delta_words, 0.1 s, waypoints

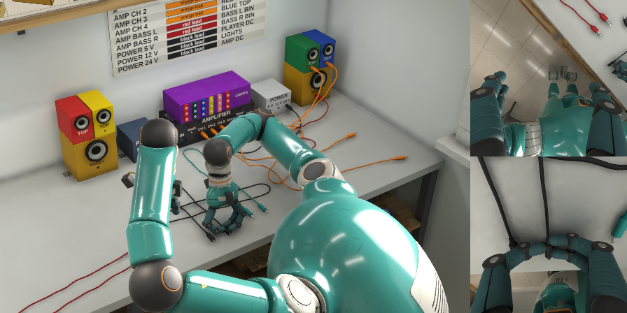R -6 1230 1464, 10 99 -14, 83 0 55, 4, tips 0 -12 129, 12 8 129, -12 10 131. L -136 974 1160, 0 100 0, 27 0 96, 126, tips 0 75 145, 12 -74 147, -12 -74 147. Base. Camera 1231, 1 56 83, 100 -2 0

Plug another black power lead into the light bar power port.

R down 1 close 4t500513492i500492495m500488494 L away 1 B500500500
